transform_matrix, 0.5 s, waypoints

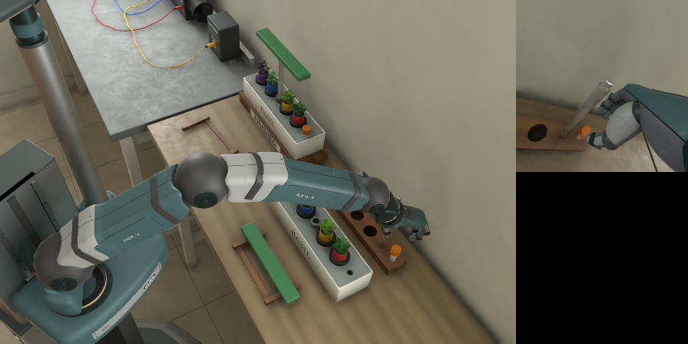R 564 543 144, -7 9 -99, 80 60 0, 41, tips 15 19 124, 21 75 126, 4 75 125. Base. Camera 661 -203 1154, -37 54 -76, 82 57 0
matrix: -0.591 0.804 -0.071 0.564 0.798 0.595 0.095 0.543 0.118 -0.001 -0.993 0.144; gripper: 0.041; thumb: 0.015 0.019 0.124; index: 0.021 0.075 0.126; middle: 0.004 0.075 0.125
base: 0.000 0.000 0.000

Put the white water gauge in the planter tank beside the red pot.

matrix: -0.624 0.780 -0.059 0.569 0.776 0.626 0.070 0.547 0.091 -0.002 -0.996 0.122; thumb: 0.015 0.021 0.124; index: 0.021 0.074 0.125; middle: 0.004 0.074 0.125
